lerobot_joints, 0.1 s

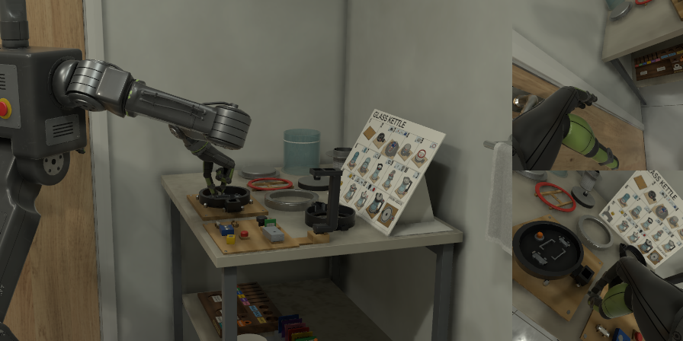R joints 55 62 -77 122 30 -87 98, 437 -291 78, 0 2 -100, 82 -57 -1, 0, tips 15 35 124, 17 54 125, 6 45 63, -10 43 56, -22 42 51. L joints 12 33 0 121 37 -91 5, 445 287 118, -2 2 -100, -97 22 2, 96, tips 15 12 123, 21 -106 124, 4 -106 125, -13 -107 122, -28 -104 102. Torso joints 455. Base. Camera -1205 -1384 623, 84 49 -24, 51 -86 0
{"right_j1.pos": 55.0, "right_j2.pos": 61.6, "right_j3.pos": -76.7, "right_j4.pos": 122.2, "right_j5.pos": 30.4, "right_j6.pos": -87.0, "right_j7.pos": 98.0, "right_grip.pos": 0, "right_thumb_x.pos": 15.4, "right_thumb_y.pos": 35.2, "right_thumb_z.pos": 124.3, "right_index_x.pos": 16.8, "right_index_y.pos": 53.8, "right_index_z.pos": 125.4, "right_middle_x.pos": 6.2, "right_middle_y.pos": 44.9, "right_middle_z.pos": 62.7, "right_ring_x.pos": -10.3, "right_ring_y.pos": 42.9, "right_ring_z.pos": 56.0, "right_little_x.pos": -21.9, "right_little_y.pos": 41.7, "right_little_z.pos": 50.6, "left_j1.pos": 12.0, "left_j2.pos": 33.3, "left_j3.pos": 0.3, "left_j4.pos": 120.7, "left_j5.pos": 37.1, "left_j6.pos": -91.1, "left_j7.pos": 5.2, "left_grip.pos": 100, "left_thumb_x.pos": 15.1, "left_thumb_y.pos": 12.0, "left_thumb_z.pos": 123.1, "left_index_x.pos": 21.1, "left_index_y.pos": -105.7, "left_index_z.pos": 124.2, "left_middle_x.pos": 4.0, "left_middle_y.pos": -106.2, "left_middle_z.pos": 125.3, "left_ring_x.pos": -12.5, "left_ring_y.pos": -106.9, "left_ring_z.pos": 121.6, "left_little_x.pos": -28.2, "left_little_y.pos": -104.4, "left_little_z.pos": 102.2, "t1.pos": 455.1, "forward.pos": 0.0, "left.pos": 0.0, "turn_left.pos": 0.0}

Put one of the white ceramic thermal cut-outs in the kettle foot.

{"right_j1.pos": 55.0, "right_j2.pos": 61.6, "right_j3.pos": -76.7, "right_j4.pos": 122.2, "right_j5.pos": 30.4, "right_j6.pos": -87.0, "right_j7.pos": 98.0, "right_grip.pos": 0, "right_thumb_x.pos": 17.7, "right_thumb_y.pos": 47.3, "right_thumb_z.pos": 120.3, "right_index_x.pos": 17.8, "right_index_y.pos": 42.9, "right_index_z.pos": 121.4, "right_middle_x.pos": 6.1, "right_middle_y.pos": 44.6, "right_middle_z.pos": 63.0, "right_ring_x.pos": -10.6, "right_ring_y.pos": 42.4, "right_ring_z.pos": 55.7, "right_little_x.pos": -21.2, "right_little_y.pos": 40.9, "right_little_z.pos": 51.0, "left_j1.pos": 12.0, "left_j2.pos": 33.3, "left_j3.pos": 0.3, "left_j4.pos": 120.7, "left_j5.pos": 37.1, "left_j6.pos": -91.1, "left_j7.pos": 5.2, "left_grip.pos": 100, "left_thumb_x.pos": 15.0, "left_thumb_y.pos": 12.0, "left_thumb_z.pos": 123.1, "left_index_x.pos": 21.1, "left_index_y.pos": -105.6, "left_index_z.pos": 124.2, "left_middle_x.pos": 4.0, "left_middle_y.pos": -106.2, "left_middle_z.pos": 125.3, "left_ring_x.pos": -12.6, "left_ring_y.pos": -106.9, "left_ring_z.pos": 121.5, "left_little_x.pos": -28.2, "left_little_y.pos": -104.3, "left_little_z.pos": 102.2, "t1.pos": 455.1, "forward.pos": 0.0, "left.pos": 2.0, "turn_left.pos": 0.5}
